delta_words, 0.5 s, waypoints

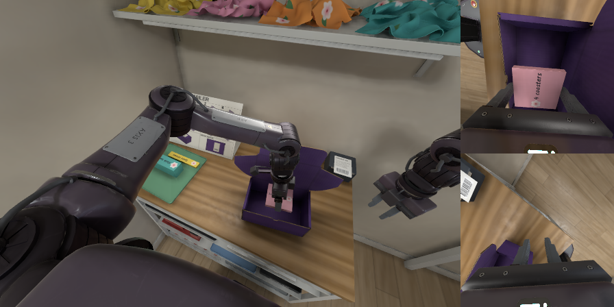R 455 505 226, 0 100 0, 31 0 -95, 30. L 185 587 316, 15 99 -5, 28 0 96, 95. Base. Camera 724, 0 74 67, 100 0 0

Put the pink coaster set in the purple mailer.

R right 2 down 1 near 1 tipaway 0 L right 1 down 75 away 3 tipaway 0 close 10 B500500500
